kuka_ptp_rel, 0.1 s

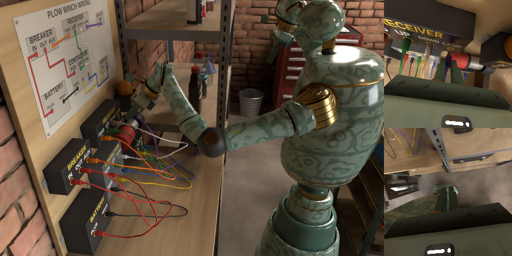R joints 131 36 -66 136 -98 118 -133, 264 -105 418, 32 12 -94, 35 -94 0, 6. L joints 71 31 -39 83 68 -113 76, 674 305 278, 62 17 -77, 26 -96 0, 13. Torso joints 355. Base. Camera 64 1118 794, 35 -79 -50, -92 -40 0

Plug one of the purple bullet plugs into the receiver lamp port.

R: GRIP(8.1)
L: PTP_REL {A1 -0.67, A2 0.26, A3 -0.59, A4 0.52, A5 -3.41, A6 3.08, A7 -0.91}
L: GRIP(0.0)
